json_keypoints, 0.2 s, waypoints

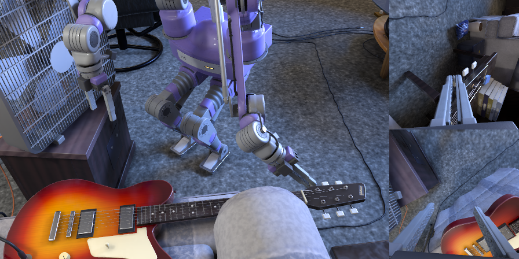R 536 69 200, 0 0 -100, 0 100 0, 80. L 278 647 31, -32 69 -65, -47 48 74, 6. Camera 962 801 828, -56 -49 -67, -63 78 -4
{"right": {"points": [536.3, 69.4, 320.3, 536.3, 19.5, 200.3, 536.3, 119.5, 200.4]}, "left": {"points": [316.8, 564.3, 109.3, 272.0, 652.9, 40.7, 284.2, 640.6, 21.7]}}

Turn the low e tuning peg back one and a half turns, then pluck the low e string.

{"right": {"points": [536.6, 69.4, 319.8, 536.6, 19.4, 199.8, 536.6, 119.4, 199.8]}, "left": {"points": [260.3, 620.4, 147.1, 265.7, 658.2, 32.6, 283.5, 640.3, 30.3]}}
